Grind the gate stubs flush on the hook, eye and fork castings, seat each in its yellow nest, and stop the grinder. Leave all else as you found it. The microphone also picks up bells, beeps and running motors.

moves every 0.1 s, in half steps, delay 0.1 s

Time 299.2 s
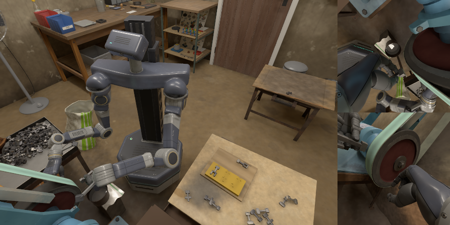C542 R370707352524581446508443418010t515529624i515565626m507544574r490540566l479540559e391719455 L406689355420527553478404515005t516457623i524437627m505438627r490460559l479463554e499680374

hold
hold
L502498502
hold
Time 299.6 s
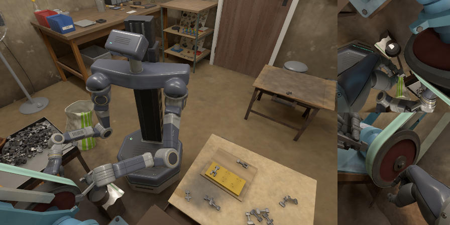C542 R370707352524581446508443418010t515529624i515565626m507544574r490540566l479540559e391719455 L406689355420527553478404515005t516457623i524437627m505438627r490460559l479463554e499680374

hold
hold
hold
hold
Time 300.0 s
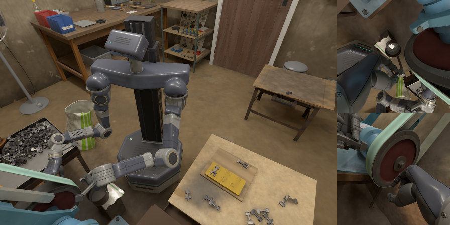C542 R370707352524581446508443418010t515529624i515565626m507544574r490540566l479540559e391719455 L406689355420527553478404515005t516457623i524437627m505438627r490460559l479463554e499680374

hold
hold
hold
hold
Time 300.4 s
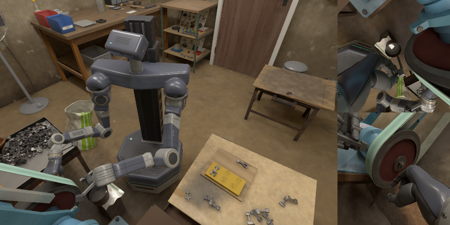C542 R370707352524581446508443418010t515529624i515565626m507544574r490540566l479540559e391719455 L406689355420527553478404515005t516457623i524437627m505438627r490460559l479463554e499680374

hold
hold
hold
hold
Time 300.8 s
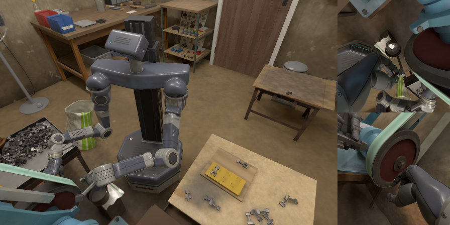C542 R370707352524581446508443418010t515529624i515565626m507544574r490540566l479540559e391719455 L406689355420527553478404515005t516457623i524437627m505438627r490460559l479463554e499680374

hold
hold
hold
hold
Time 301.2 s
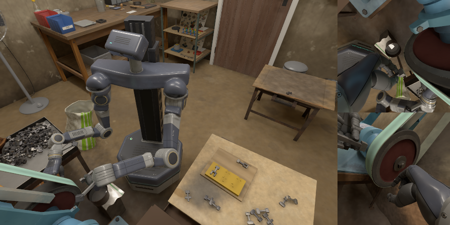C542 R370707352524581446508443418010t515529624i515565626m507544574r490540566l479540559e391719455 L406689355420527553478404515005t516457623i524437627m505438627r490460559l479463554e499680374

hold
hold
hold
hold
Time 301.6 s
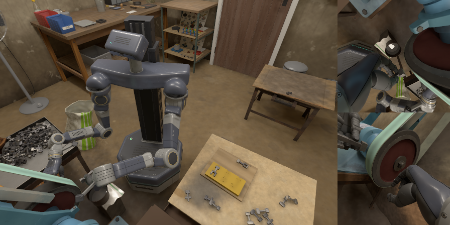C542 R370707352524581446508443418010t515529624i515565626m507544574r490540566l479540559e391719455 L406689355420527553478404515005t516457623i524437627m505438627r490460559l479463554e499680374

hold
hold
hold
hold
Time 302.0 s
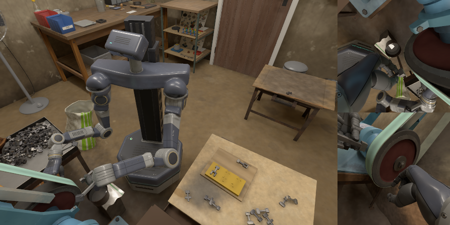C542 R370707352524581446508443418010t515529624i515565626m507544574r490540566l479540559e391719455 L406689355420527553478404515005t516457623i524437627m505438627r490460559l479463554e499680374

hold
hold
hold
hold
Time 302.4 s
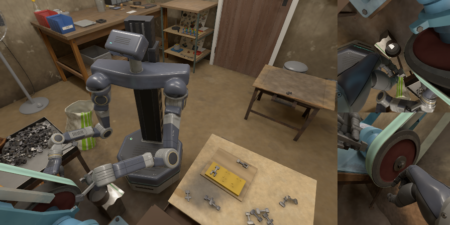C542 R370707352524581446508443418010t515529624i515565626m507544574r490540566l479540559e391719455 L406689355420527553478404515005t516457623i524437627m505438627r490460559l479463554e499680374

hold
hold
hold
hold
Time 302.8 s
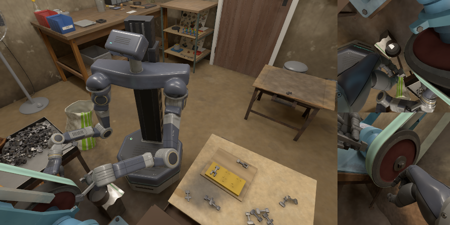C542 R370707352524581446508443418010t515529624i515565626m507544574r490540566l479540559e391719455 L406689355420527553478404515005t516457623i524437627m505438627r490460559l479463554e499680374

hold
hold
hold
hold
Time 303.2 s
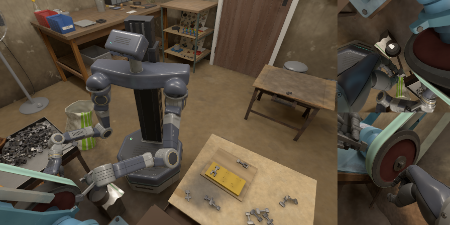C542 R370707352524581446508443418010t515529624i515565626m507544574r490540566l479540559e391719455 L406689355420527553478404515005t516457623i524437627m505438627r490460559l479463554e499680374

hold
hold
hold
hold
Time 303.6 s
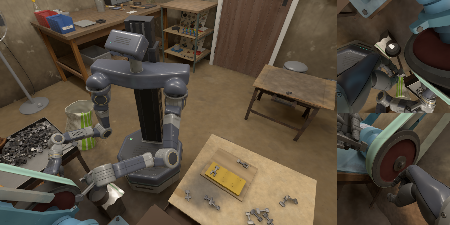C542 R370707352524581446508443418010t515529624i515565626m507544574r490540566l479540559e391719455 L406689355420527553478404515005t516457623i524437627m505438627r490460559l479463554e499680374

R515486536 L525498532496508501500
R528474572 L546498560490514502500
R533464585 L558496556484516503500
R530462582 L555496532482518503500
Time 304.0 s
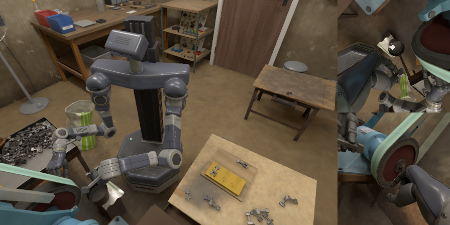C542 R374703362524580446508442419010t515529624i515565626m507544574r490540566l479540559e397720457 L412689363423529557480404521005t516457623i524437627m505438627r490460559l479463554e503684376

R520452570503496504500 L553498508478518502500
R508440560506492509500 L551498490474518501500
R495426548509490515500e402488499 L549496482472518501500e538492495
R487416539509488517500e365474500 L551494478472518501500
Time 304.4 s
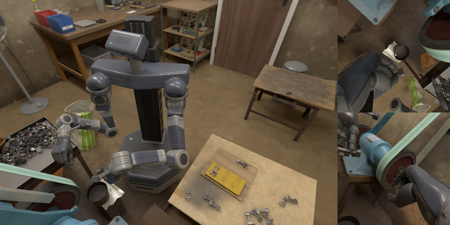C542 R377692376522583448513445418010t515529624i515565626m507544574r490540566l479540559e400721458 L424689363430539560485410540005t516457623i524437627m505438627r490460559l479463554e511688377

R483412536510486518500 L553496477472518501500
R482416534509488517500 L553496477472516501500e547490499
R490448520506492509500 L551496478472516501500e555482497
R499482506 L549496478474516501500e547486501
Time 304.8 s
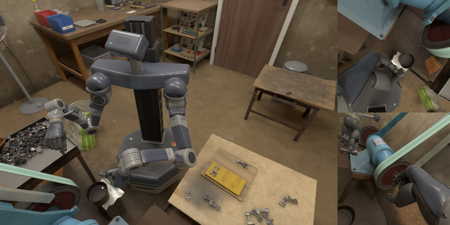C542 R373675383515588456527453416010t515529624i515565626m507544574r490540566l479540559e371712457 L436689358437551559492421560005t516457623i524437627m505438627r490460559l479463554e521686377

R502498502500500500500 L530496488484510501500e525496503
L510498498e509498502
Le500498500
hold
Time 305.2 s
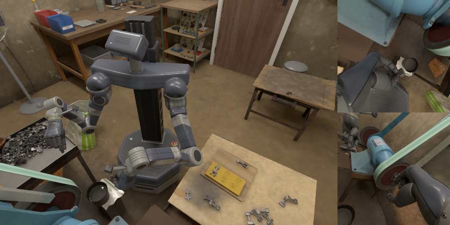C542 R373674384515589456527454416010t515529624i515565626m507544574r490540566l479540559e368710457 L441689356441556557497427568005t516457623i524437627m505438627r490460559l479463554e527684377

hold
B500500503
B500500511
B500500521
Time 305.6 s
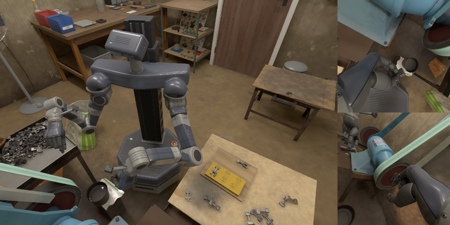C542 R373674383515589456528454416010t515529624i515565626m507544574r490540566l479540559e368710457 L441689356440556557496427568005t516457623i524437627m505438627r490460559l479463554e527684377

B500500531
B500500539
B500500547
L502498502 B500500554
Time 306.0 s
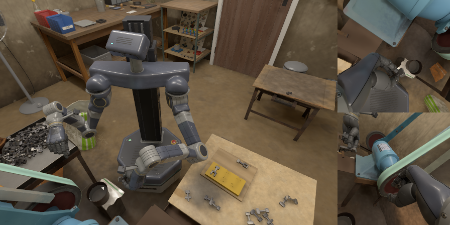C542 R382674374519589458536454419010t515529624i515565626m507544574r490540566l479540559e369710448 L453689354435556551489427567005t516457623i524437627m505438627r490460559l479463554e535684383

B500500561
B500500567
B500500572
B500500575
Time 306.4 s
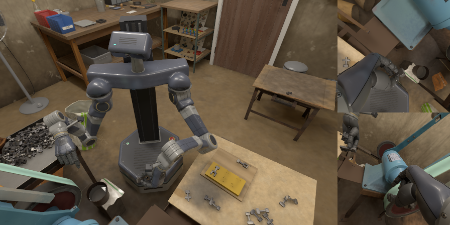C542 R399674363526589462549454426010t515529624i515565626m507544574r490540566l479540559e374710432 L472689354427556539478427565005t516457623i524437627m505438627r490460559l479463554e549684398

B500500578
B500500581
B500500582
B500500581
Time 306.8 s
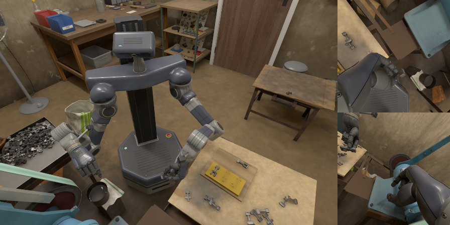C542 R429674350535589470567454442010t515529624i515565626m507544574r490540566l479540559e385710412 L501689361419556519462427557005t516457623i524437627m505438627r490460559l479463554e563684420

B500500580
B500500578
B500500574
B500500569
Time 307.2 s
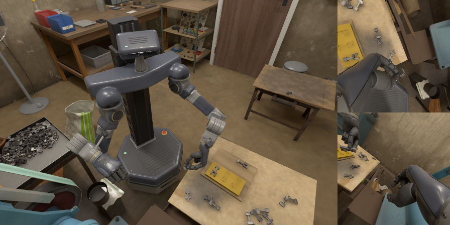C542 R458674345541589479579454460010t515529624i515565626m507544574r490540566l479540559e401710395 L526689373417556499450427546005t516457623i524437627m505438627r490460559l479463554e571684446

B500500564
B500500559
B500500552
B500500544
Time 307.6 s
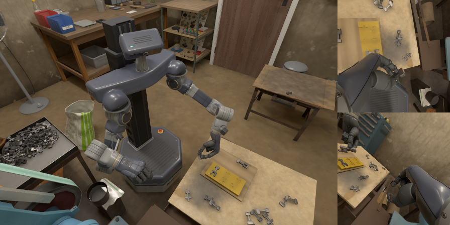C542 R481674347545589487585454475010t515529624i515565626m507544574r490540566l479540559e416710385 L542689387419556483442427536005t516457623i524437627m505438627r490460559l479463554e573684468

B500500535
B500500526
B500500518
B500500509
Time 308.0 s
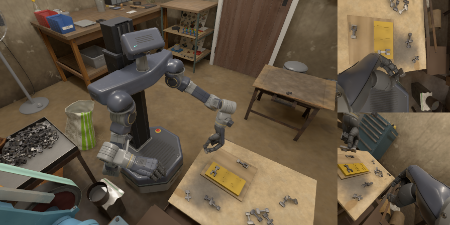C542 R493674349546589492587454484010t515529624i515565626m507544574r490540566l479540559e426710380 L550689395421556475439427530005t516457623i524437627m505438627r490460559l479463554e573684481

hold
hold
hold
L507506505493512493500
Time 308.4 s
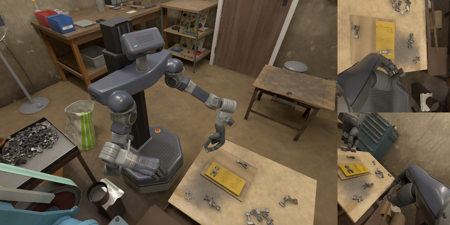C542 R494674349546589492587454484010t515529624i515565626m507544574r490540566l479540559e427710380 L551689396421556475438427529005t516457623i524437627m505438627r490460559l479463554e572684483

L514512508487526486500
L518516509485530485500
L518516507483530485500
L516516507483532485500
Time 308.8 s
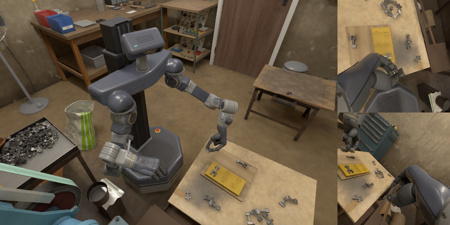C542 R494674349546589492587454484010t515529624i515565626m507544574r490540566l479540559e427710380 L554692398423561483439436547005t516457623i524437627m505438627r490460559l479463554e572685485

L516514509485530485500
L514516509485530485500
L514516508485530485500
L516514509485530485500
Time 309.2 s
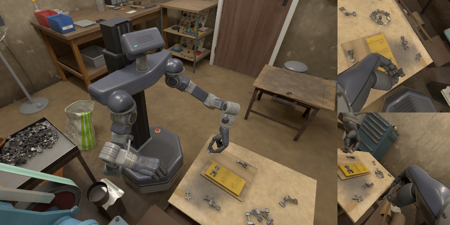C542 R494674349546589492587454484010t515529624i515565626m507544574r490540566l479540559e427710380 L557696399427568493446449567005t516457623i524437627m505438627r490460559l479463554e571688488

L516514509483530485500
L514516509483530485500e499504515
L514516509485530485500
L516514509485530485500
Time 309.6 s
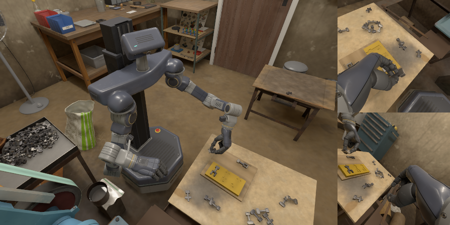C542 R494674349546589492587454484010t515529624i515565626m507544574r490540566l479540559e427710380 L561700401435576500458464583005t516457623i524437627m505438627r490460559l479463554e571689491

L514514508483532485500
L514514509483532485500
L514514509485530485500
L514516509485530485500
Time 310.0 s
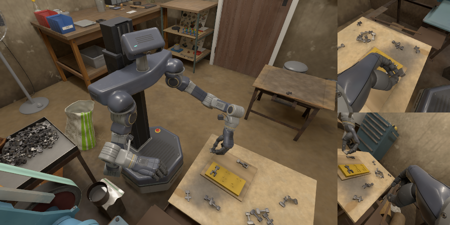C542 R494674349546589492587454484010t515529624i515565626m507544574r490540566l479540559e427710380 L565704403445583505476478595005t516457623i524437627m505438627r490460559l479463554e570690493

L514516509485530485500
L514516509483530487500
L514514509483530485500
L514516509485530485500
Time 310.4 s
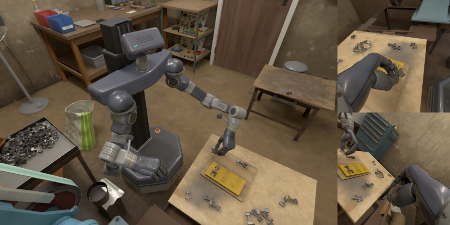C542 R494674349546589492587454484010t515529624i515565626m507544574r490540566l479540559e427710380 L568708405456589506497492600005t516457623i524437627m505438627r490460559l479463554e569692494

L514516509485532485500
L514516511485532485500e501498506
L514514511483530485500e502498508
L514514511483530485500
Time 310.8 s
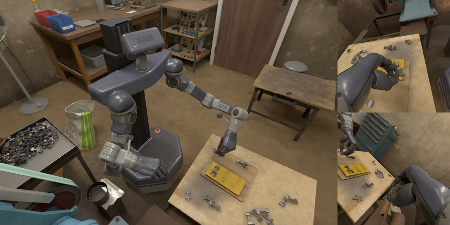C542 R494674349546589492587454484010t515529624i515565626m507544574r490540566l479540559e427710380 L572712407468595505520502598005t516457623i524437627m505438627r490460559l479463554e569692495

L514516511485530485500
L514516509485530485500
L512516510485530485500
L510516510485532485500
